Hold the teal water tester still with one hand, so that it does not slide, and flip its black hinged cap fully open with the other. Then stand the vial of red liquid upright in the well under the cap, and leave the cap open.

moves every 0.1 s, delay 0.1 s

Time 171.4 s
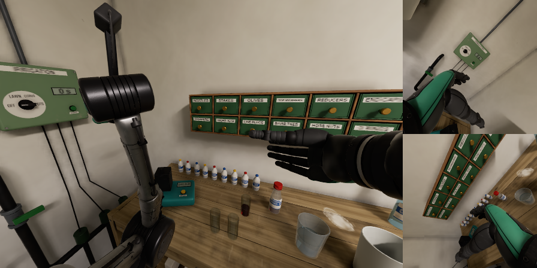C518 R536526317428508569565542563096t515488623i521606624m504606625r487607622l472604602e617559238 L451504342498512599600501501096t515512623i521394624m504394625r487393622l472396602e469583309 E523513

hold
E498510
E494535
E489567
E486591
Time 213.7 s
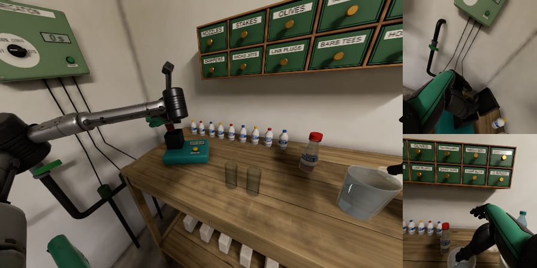C527 R595544305485562577564446555096t515488623i521606624m504607626r487606622l471605602e619536176 L461537377506542590600498495020t516479624i515432625m507455562r489457556l478458551e407524303 E530516

hold
hold
hold
hold
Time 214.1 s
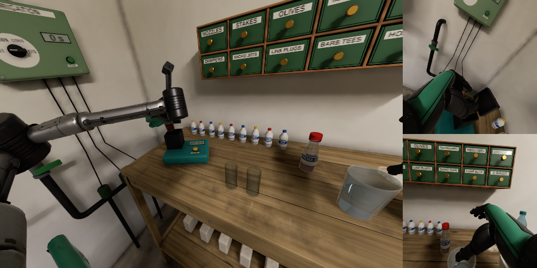C527 R595544305485562577564446555096t515488623i521606624m504607626r487606622l471605602e619536176 L461537377506542590600498495020t516479624i515432625m507455562r489457556l478458551e407524303 E530516

hold
hold
hold
hold
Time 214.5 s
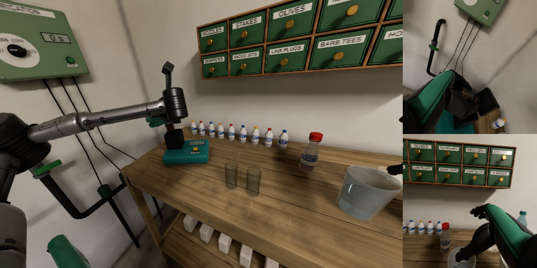C527 R595544305485562577564446555096t515488623i521606624m504607626r487606622l471605602e619536176 L461537377506542590600498495020t516479624i515432625m507455562r489457556l478458551e407524303 E530516

hold
hold
hold
hold
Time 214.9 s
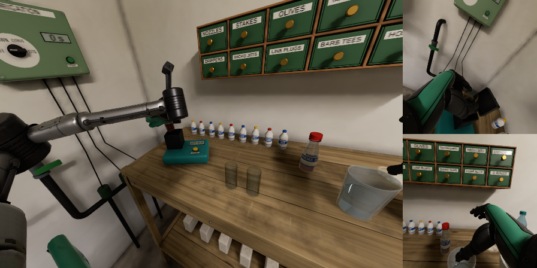C527 R595544305485562577564446555096t515488623i521606624m504607626r487606622l471605602e619536176 L461537377506542590600498495020t516479624i515432625m507455562r489457556l478458551e407524303 E530516

hold
hold
hold
hold
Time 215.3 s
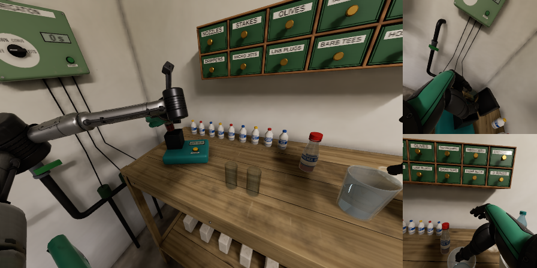C527 R595544305485562577564446555096t515488623i521606624m504607626r487606622l471605602e619536176 L461537377506542590600498495020t516479624i515432625m507455562r489457556l478458551e407524303 E530516

hold
hold
hold
hold
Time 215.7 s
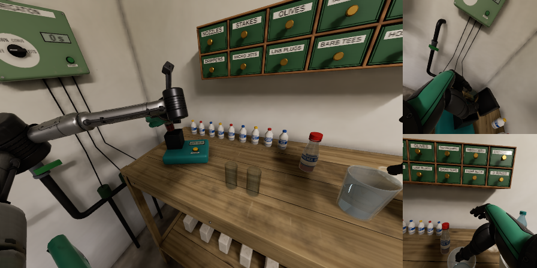C527 R595544305485562577564446555096t515488623i521606624m504607626r487606622l471605602e619536176 L461537377506542590600498495020t516479624i515432625m507455562r489457556l478458551e407524303 E530516

hold
hold
Lt500485497
hold
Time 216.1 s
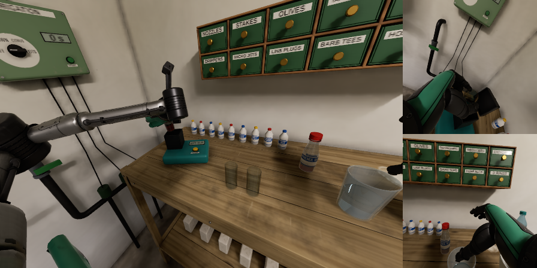C527 R595544305485562577564446555096t515488623i521606624m504607626r487606622l471605602e619536176 L461537377506542590600498495020t516479624i515432625m507455562r489457556l478458551e407524303 E530516

hold
hold
hold
hold
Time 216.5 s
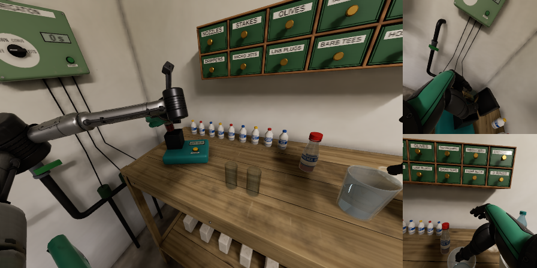C527 R595544305485562577564446555096t515488623i521606624m504607626r487606622l471605602e619536176 L461537377506542590600498495020t515479624i515432625m507455562r489457556l478458551e407524303 E530516

hold
hold
hold
hold
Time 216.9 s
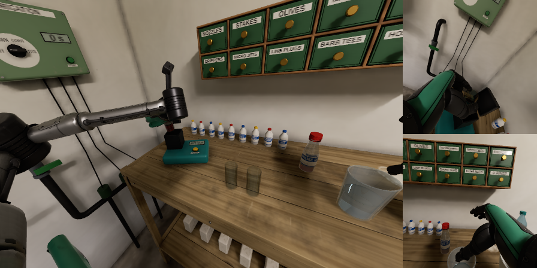C527 R595544305485562577564446555096t515488623i521606624m504607626r487606622l471605602e619536176 L461537377506542590600498495020t515479624i515432625m507455562r489457556l478458551e407524303 E530516

hold
hold
hold
hold
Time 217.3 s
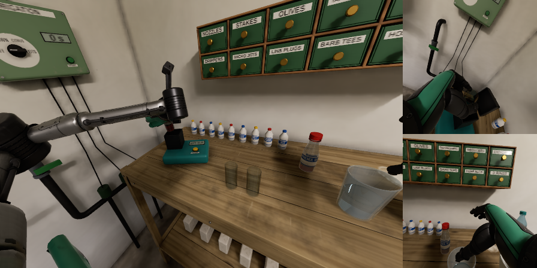C527 R595544305485562577564446555096t515488623i521606624m504607626r487606622l471605602e619536176 L461537377506542590600498495020t515479624i515432625m507455562r489457556l478458551e407524303 E530516

hold
hold
hold
hold
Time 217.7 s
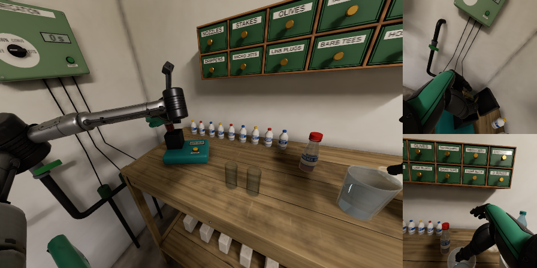C527 R595544305485562577564446555096t515488623i521606624m504607626r487606622l471605602e619536176 L461537377506542590600498495020t515479624i515432625m507455562r489457556l478458551e407524303 E530516

hold
hold
hold
hold
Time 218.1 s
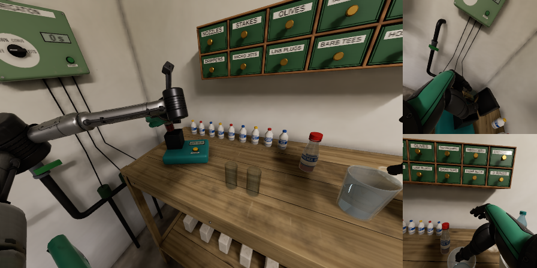C527 R595544305485562577564446555096t515488623i521606624m504607626r487606622l471605602e619536176 L461537377506542590600498495020t515479624i515432625m507455562r489457556l478458551e407524303 E530516

hold
hold
hold
hold
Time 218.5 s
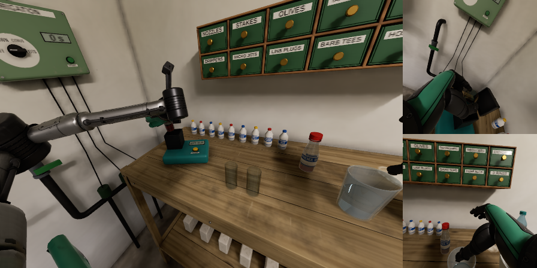C527 R595544305485562577564446555096t515488623i521606624m504607626r487606622l471605602e619536176 L461537377506542590600498495020t515479624i515432625m507455562r489457556l478458551e407524303 E530516

hold
hold
hold
hold
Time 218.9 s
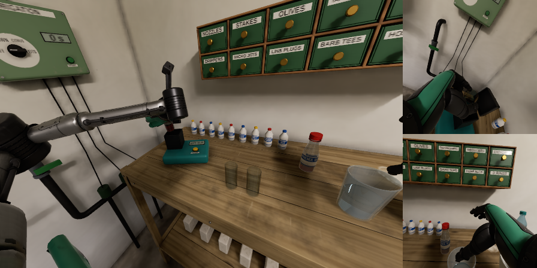C527 R595544305485562577564446555096t515488623i521606624m504607626r487606622l471605602e619536176 L461537377506542590600498495020t515479624i515432625m507455562r489457556l478458551e407524303 E530516

hold
hold
hold
hold
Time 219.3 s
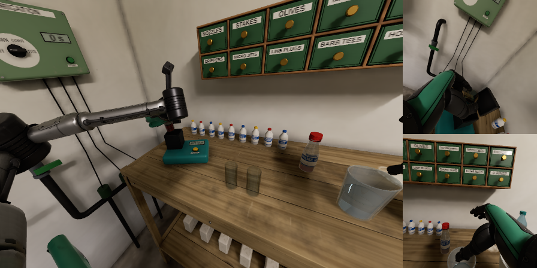C527 R595544305485562577564446555096t515488623i521606624m504607626r487606622l471605602e619536176 L461537377506542590600498495020t515479624i515432625m507455562r489457556l478458551e407524303 E530516

hold
hold
hold
hold
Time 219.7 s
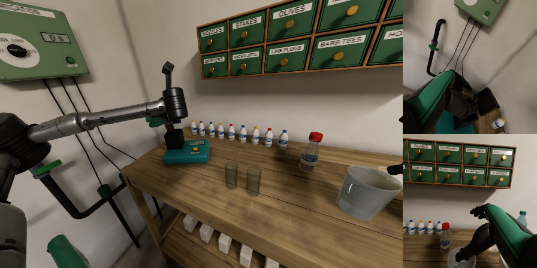C527 R595544305485562577564446555096t515488623i521606624m504607626r487606622l471605602e619536176 L461537377506542590600498495020t515479624i515432625m507455562r489457556l478458551e407524303 E530516

hold
hold
Lt502485497
hold
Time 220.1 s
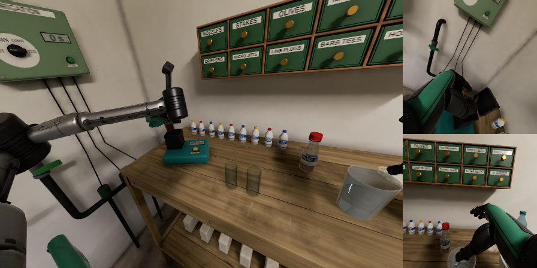C527 R595544305485562577564446555096t515488623i521606624m504607626r487606622l471605602e619536176 L461537377506542590600498495020t515479624i515432625m507455562r489457556l478458551e407524303 E530516

hold
hold
hold
hold
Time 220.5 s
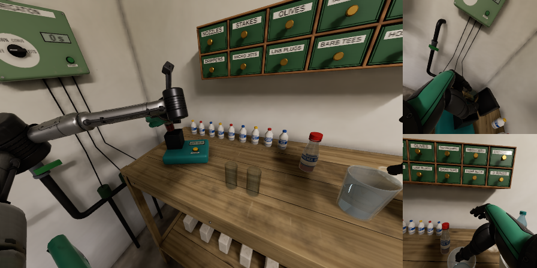C527 R595544305485562577564446555096t515488623i521606624m504607626r487606622l471605602e619536176 L461537377506542590600498495020t515479624i515432625m507455562r489457556l478458551e407524303 E530516

hold
hold
hold
hold
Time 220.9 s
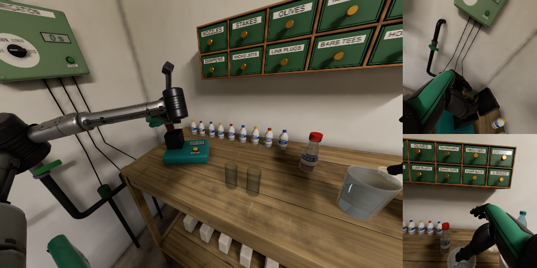C527 R595544305485562577564446555096t515488623i521606624m504607626r487606622l471605602e619536176 L461537377506542590600498495020t515479624i515432625m507455562r489457556l478458551e407524303 E530516

hold
hold
hold
hold
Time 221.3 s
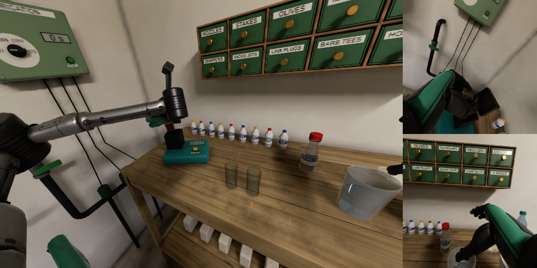C527 R595544305485562577564446555096t515488623i521606624m504607626r487606622l471605602e619536176 L461537377506542590600498495020t515479624i515432625m507455562r489457556l478458551e407524303 E530516

hold
hold
hold
hold
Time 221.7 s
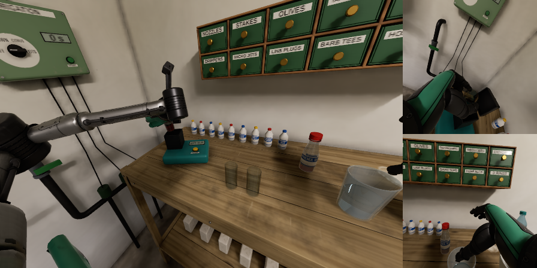C527 R595544305485562577564446555096t515488623i521606624m504607626r487606622l471605602e619536176 L461537377506542590600498495020t515479624i515432625m507455562r489457556l478458551e407524303 E530516

hold
hold
hold
hold
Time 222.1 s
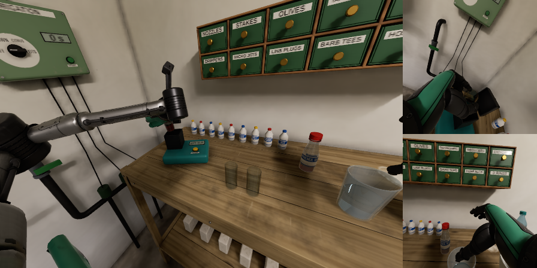C527 R595544305485562577564446555096t515488623i521606624m504607626r487606622l471605602e619536176 L461537377506542590600498495020t515479624i515432625m507455562r489457556l478458551e407524303 E530516

hold
hold
hold
hold
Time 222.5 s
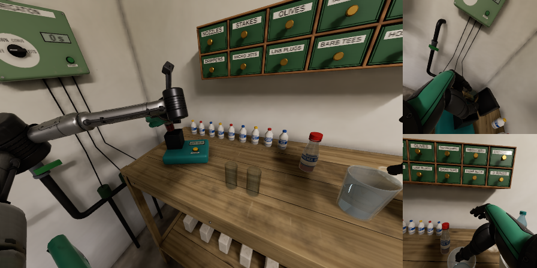C527 R595544305485562577564446555096t515488623i521606624m504607626r487606622l471605602e619536176 L461537377506542590600498495020t515479624i515432625m507455562r489457556l478458551e407524303 E530516

hold
hold
hold
hold
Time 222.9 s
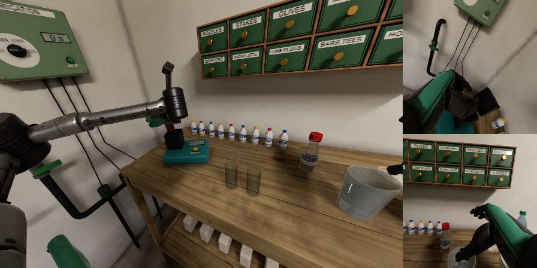C527 R595544305485562577564446555096t515488623i521606624m504607626r487606622l471605602e619536176 L461537377506542590600498495020t515479624i515432625m507455562r489457556l478458551e407524303 E530516

hold
hold
hold
hold
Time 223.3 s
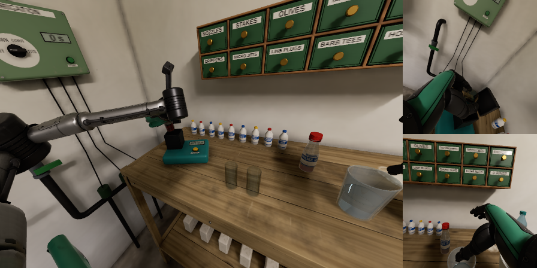C527 R595544305485562577564446555096t515488623i521606624m504607626r487606622l471605602e619536176 L461537377506542590600498495020t515479624i515432625m507455562r489457556l478458551e407524303 E530516

hold
hold
hold
hold
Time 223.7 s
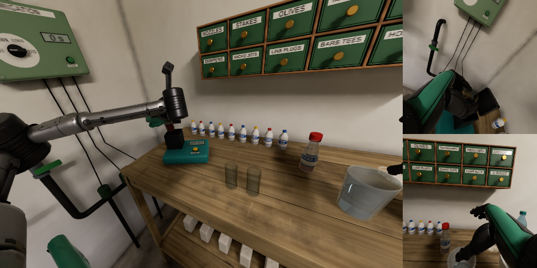C527 R595544305485562577564446555096t515488623i521606624m504607626r487606622l471605602e619536176 L461537377506542590600498495020t515479624i515432625m507455562r489457556l478458551e407524303 E530516

hold
hold
L499502504
L499505509
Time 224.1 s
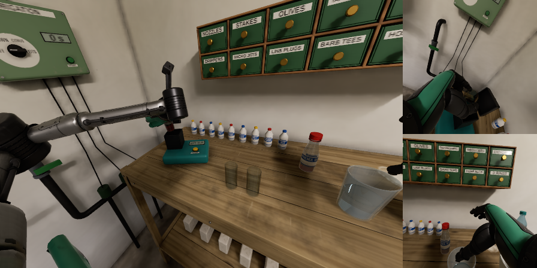C527 R595544305485562577564446555096t515488623i521606624m504607626r487606622l471605602e619536176 L461537377506542590600498495020t515479624i515432625m507455562r489457556l478458551e407524303 E530516

L500507513
L500508513
L500512511
L500516509e503510505
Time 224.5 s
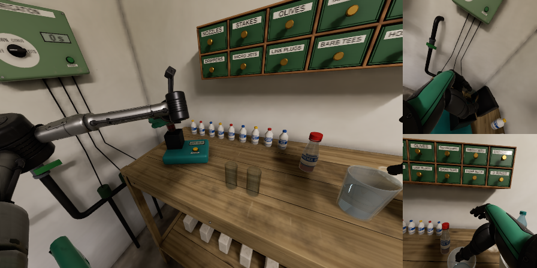C527 R595544305485562577564446555096t515488623i521606624m504607626r487606622l471605602e619536176 L461541382505542590600498495020t516479624i515432625m507455562r489457556l478458551e408525304 E530516

L501519508499500500500e502515506
L500522507498500500500e502517506
L500521507496500500500
L500518507493500500500
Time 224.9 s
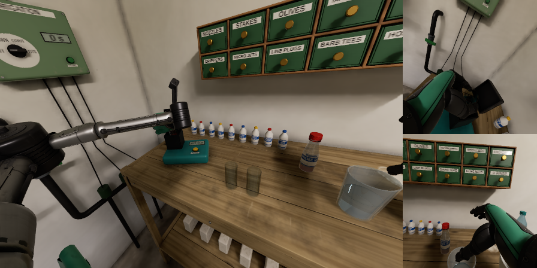C527 R595544305485562577564446555096t515488623i521606624m504607626r487606622l471605602e619536176 L461549386505544590600498495020t516479624i515432625m507455562r489457556l478458551e409530306 E530516

L501515506492500500500
L501514505491500501500
L500511505491500501500
L500507504492500500500
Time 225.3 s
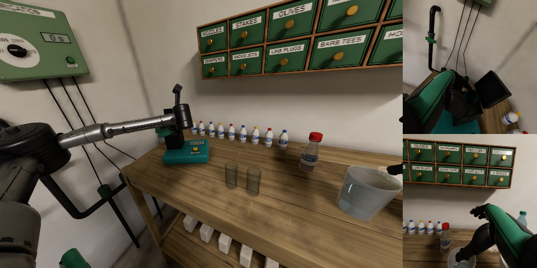C527 R595544305485562577564446555096t515488623i521606624m504607626r487606622l471605602e619536176 L461556388505555584600498496020t516479624i515432625m507455562r489457556l478458551e411531308 E530516

L500505504492501500500
L500504504493501501500
L501503503494500501500
L501503502494500500500
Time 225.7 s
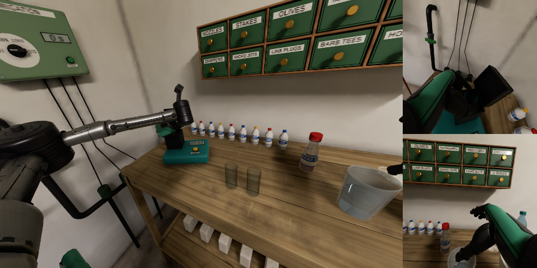C527 R595544305485562577564446555096t515488623i521606624m504607626r487606622l471605602e619536176 L461559390505563577600498495020t516479624i515432625m507455562r489457556l478458551e413531309 E530516

L500504502495500500500
L499504502496500501500
L500503502497500501500
L500503501497500500500t499485497
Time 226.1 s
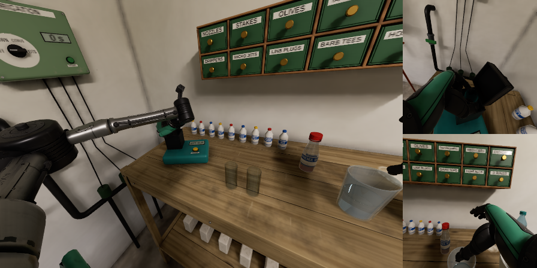C527 R595544305485562577564446555096t515488623i521606624m504607626r487606622l471605602e619536176 L461561391504568573600499495020t516479624i515432625m507455562r489457556l478458551e414530310 E530516

hold
L500503500
hold
hold
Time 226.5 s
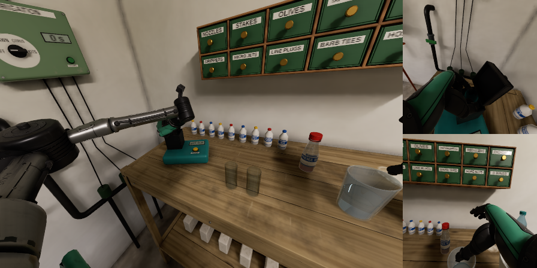C526 R595544305485562577564446555096t515488623i521606624m504607626r487606622l471605602e619536176 L461561391504570572600498496020t517479624i515432625m507455562r489457556l478458551e415530310 E530516

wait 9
Lt498485497
hold
hold
hold
hold
hold
hold
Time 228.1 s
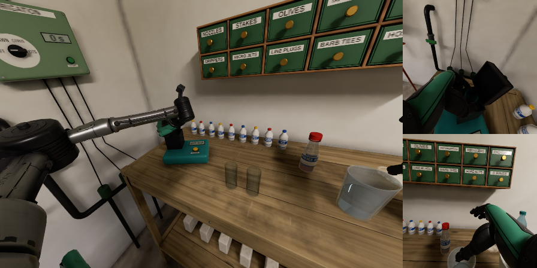C526 R595544305485562577564446555096t515488623i521606624m504607626r487606622l471605602e619536176 L461561391505570572600498496020t516479624i515432625m507455562r489457556l478458551e415530310 E530516

hold
Lt497485497
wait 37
Lt496485497
Lt497490498i501510498
L499502500t499498500i500502500
L499501500t500501500i500499500
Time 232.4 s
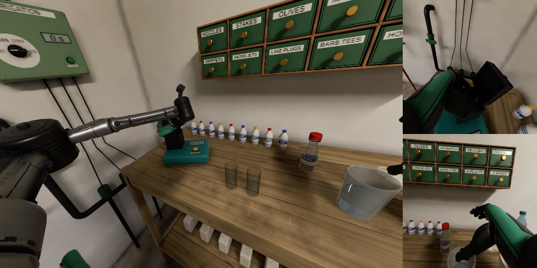C526 R595544305485562577564446555096t515488623i521606624m504607626r487606622l471605602e619536176 L461561391505570572600498496020t516479624i515432625m507455562r489457556l478458551e415530310 E530516

L499500500t500501500i500499500
L500498499t500502500i500498500
L500494496t500502500i500498500
L499490492t500506500i500492500m500501503r500501502l500501501
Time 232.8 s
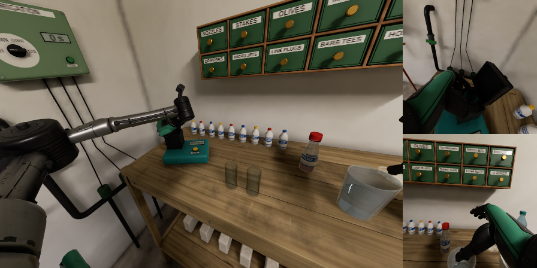C527 R595544305485562577564446555096t515488623i521606624m504607626r487606622l471605602e619536176 L461561390504570571600498496024t516481625i515430626m507455562r489457556l478458551e415530310 E530516

L498486488t500511500i500487500m500501507r501503503l501503503
L498483484501500500500t499515500i500484500m500501509r500502506l500501503e495494495
L499481481502500500500t499517500i500483500r500501504l501501505
L498480477502500500500t500517499i500485500m500500505r500500503l501501504
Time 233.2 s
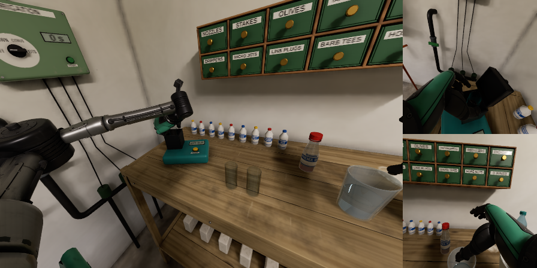C527 R595544305485562577564446555096t515488623i521606624m504607626r487606622l471605602e619536176 L461555386505569572600498495040t516491625i515417626m507456569r490460559l478460554e413529308 E530516

L498480474503500500500t500515498i500484498r500500502l500500503
L498480473504500500500i500489498r500500502l500500502e492494492
L498482474504499500500t500505499r500500502l500500502e492486490
L498484476504499500500r500500502e492481488
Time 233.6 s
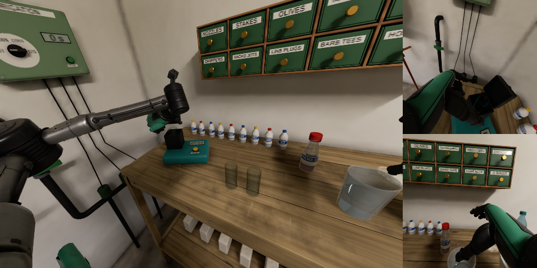C527 R595544305485562577564446555096t515488623i521606624m504607626r487606622l471605602e619536176 L460547376505566575600498495068t515510623i515397624m507456574r490460563l478460558e408528305 E530516

L498487480504500500500r500500502e494481488
L498491485r500500502e495485490
L499496492e498492495
L500499497500499500500
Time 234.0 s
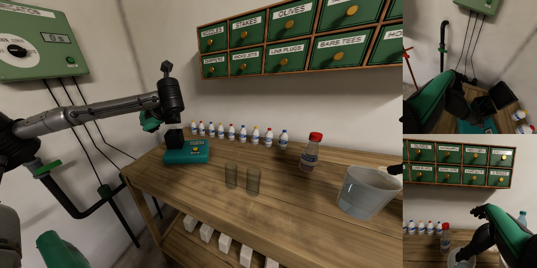C526 R595544305485562577564446555096t515488623i521606624m504607626r487606622l471605602e619536176 L460541367505562578600498495071t515512623i515395624m507456574r490460565l478461559e405521300 E530516

hold
hold
hold
hold
